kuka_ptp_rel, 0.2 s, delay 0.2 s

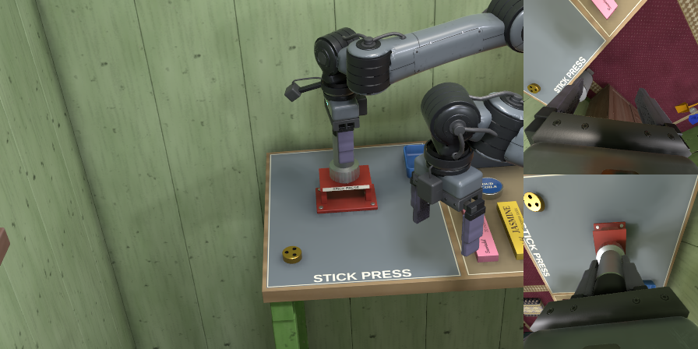R joints 40 -9 -14 50 70 -92 119, 598 -168 122, 0 0 -100, 13 -99 0, 40. L joints 15 8 -30 101 36 -114 30, 459 136 159, 0 0 -100, -57 82 0, 94. Torso joints 786. Base. Camera 643 1050 916, 8 -82 -57, -99 -2 -10

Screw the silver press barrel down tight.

R: PTP_REL {A1 0.04, A2 -0.04, A3 0.06, A4 -0.08, A5 0.10, A6 0.06, A7 0.16}
R: GRIP(54.7)
